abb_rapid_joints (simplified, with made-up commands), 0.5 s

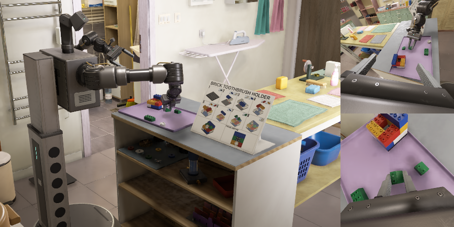R joints 95 38 -113 97 -34 11 -102, 589 -148 46, 16 57 -81, 96 -28 0, 30. L joints 68 54 -36 132 -64 -4 -101, 506 166 291, 49 -75 -44, -85 -32 -42, 110. Torso joints 717. Base. Camera -842 -2090 870, 56 75 -33, 80 -60 0
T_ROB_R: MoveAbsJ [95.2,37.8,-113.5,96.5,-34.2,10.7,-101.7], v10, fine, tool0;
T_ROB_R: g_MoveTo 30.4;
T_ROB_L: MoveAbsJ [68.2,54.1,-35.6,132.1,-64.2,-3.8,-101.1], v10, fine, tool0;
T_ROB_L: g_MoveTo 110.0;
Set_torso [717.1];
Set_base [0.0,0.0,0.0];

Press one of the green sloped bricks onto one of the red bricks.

T_ROB_R: MoveAbsJ [99.2,26.9,-108.4,104.1,-44.4,-16.3,-58.0], v200, fine, tool0;
T_ROB_R: g_MoveTo 0.2;
T_ROB_L: MoveAbsJ [68.2,54.1,-35.6,132.2,-64.2,-3.8,-101.0], v10, fine, tool0;
Set_base [-0.1,0.0,0.0];
